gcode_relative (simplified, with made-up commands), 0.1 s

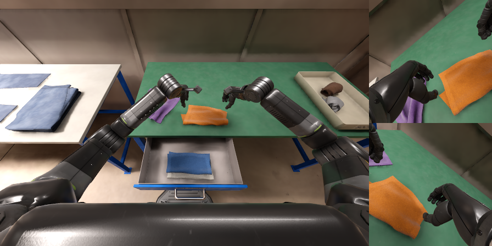R 535 -224 932, 4 12 -99, 100 6 5, 34, tips 15 22 124, 21 72 125, 4 72 125, -13 72 121, -28 74 109. L 548 -4 931, 3 -12 -99, -98 18 -5, 34, tips 15 -22 124, 21 -71 125, 4 -72 125, -13 -72 121, -28 -74 109. Base. Head 0 54. Camera 73 -2 1415, 57 0 -82, 0 -100 0

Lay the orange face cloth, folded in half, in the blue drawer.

T1 G91 G1 X0.4 Y-1.4 Z-1.6 A0.0 B0.0 C-0.5 S34.8
T1 M100 (middle) 0.0 1.3 -0.6
T1 M100 (little) 0.4 1.2 -0.6
T2 G91 G1 X1.9 Y-1.5 Z-2.0 A0.0 B0.0 C0.0 S37.0
T2 M100 (thumb) 0.3 1.9 0.1
T2 M100 (index) 0.1 -2.3 0.5
T2 M100 (middle) -0.2 -2.7 0.3
T2 M100 (ring) 0.0 -2.5 0.0
T2 M100 (little) 0.1 -2.2 0.7
